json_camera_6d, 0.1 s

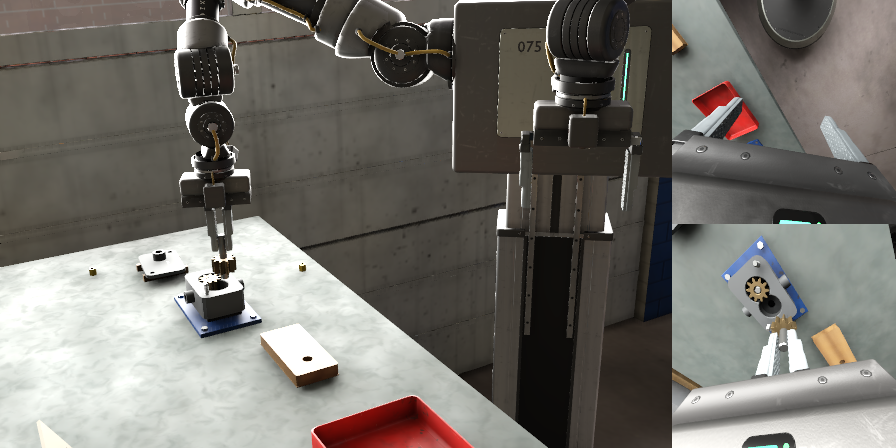R -192 32 1281, 4 94 35, 100 -6 5, 12. L 302 -32 957, 4 94 35, 97 4 -22, 110. Base. Camera 619, -4 -94 -35
{"right": {"position": [-0.192, 0.032, 1.281], "rotation": [-0.069, -0.346, 0.936, 0.997, -0.063, 0.050], "gripper": 0.012}, "left": {"position": [0.302, -0.032, 0.957], "rotation": [0.224, -0.351, 0.909, 0.974, 0.039, -0.225], "gripper": 0.110}, "base": [0.000, 0.000, 0.000]}

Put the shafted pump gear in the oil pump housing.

{"right": {"position": [-0.211, 0.041, 1.310], "rotation": [-0.043, -0.353, 0.935, 0.998, -0.048, 0.028], "gripper": 0.000}, "left": {"position": [0.302, -0.032, 0.957], "rotation": [0.224, -0.351, 0.909, 0.974, 0.039, -0.225], "gripper": 0.110}, "base": [0.000, 0.000, 0.000]}
